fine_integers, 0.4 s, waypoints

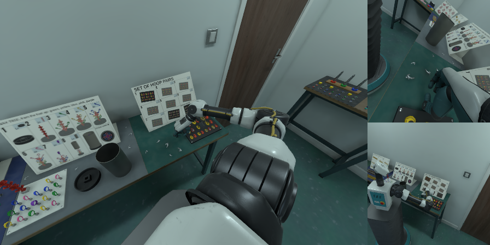R 354 -397 48, -1 0 -100, 53 85 -1, 4, tips 18 33 106, 18 61 108, 7 43 74, -10 40 66, -22 39 60. Base. Head -48 47. Camera 46 -66 664, 45 -51 -74, -75 -66 0
35374,-39708,4819,-8541,-30095,66,444,1798,3262,10648,1810,6108,10780,663,4304,7360,-971,4008,6618,-2164,3877,5988,0,0,0,-8455,8189

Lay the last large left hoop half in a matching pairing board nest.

39063,-31049,3579,-11904,-29022,-12,489,1803,3198,10678,1810,6098,10771,661,4297,7330,-977,4011,6570,-2147,3879,5998,-22,-15,-4,-8453,8189
